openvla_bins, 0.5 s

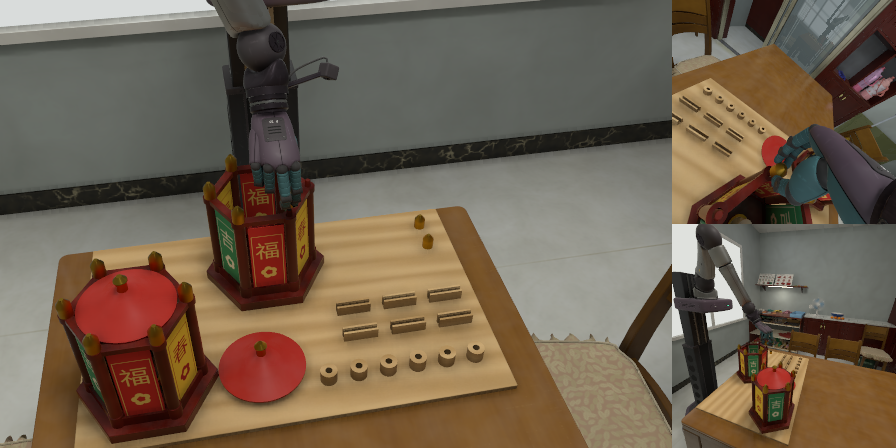R -79 -47 1156, 0 76 65, 19 64 -74, 15, tips 15 31 124, 24 60 126, 7 61 125, -10 40 61, -22 40 56. Base. Camera 1756, 0 -76 -65

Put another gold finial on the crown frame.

128 142 139 122 128 128 0 128 128 128 128 128 128 128 128 128 128 128 128 128 128 128 128 128 128
